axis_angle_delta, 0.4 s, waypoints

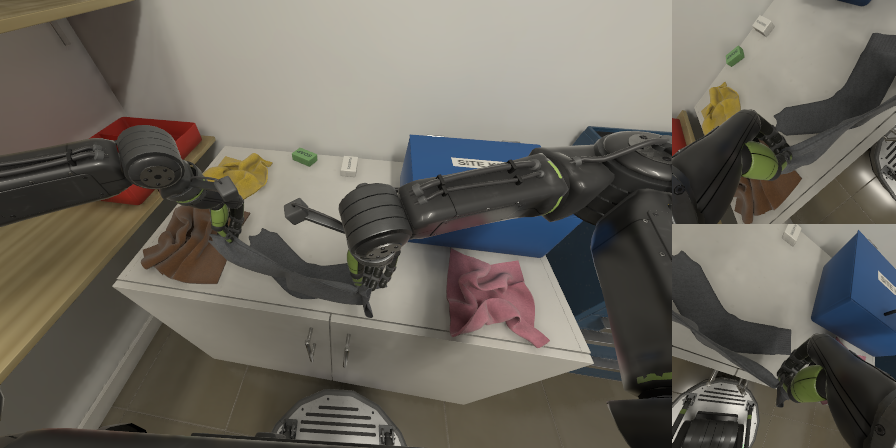R 325 -23 154, -29 10 -95, 91 -28 -31, 0, tips 14 52 120, 17 57 126, 3 57 125, -12 52 122, -28 53 109. L 412 241 158, -28 10 -95, -91 28 30, 0, tips 16 -47 121, 16 -60 126, 4 -54 124, -12 -52 121, -27 -54 109. Base. Head 3 49. Camera 100 6 573, 66 3 -75, 5 -100 0

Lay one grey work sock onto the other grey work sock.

right position: 6.7 -2.0 -8.9; rotation: 0.33 0.94 0.09 2.1; thumb: 0.5 2.0 -1.2; index: 0.2 -1.9 -0.8; middle: 0.1 -0.9 -0.4; little: 0.0 0.1 0.0
left position: 6.7 -2.0 -8.8; rotation: 0.32 0.95 0.02 2.1; thumb: 0.4 -2.5 -1.4; index: 0.3 2.2 -0.9; middle: 0.0 0.6 -0.3; ring: 0.0 0.0 0.0; little: 0.0 0.0 0.0
head: -0.1 0.0
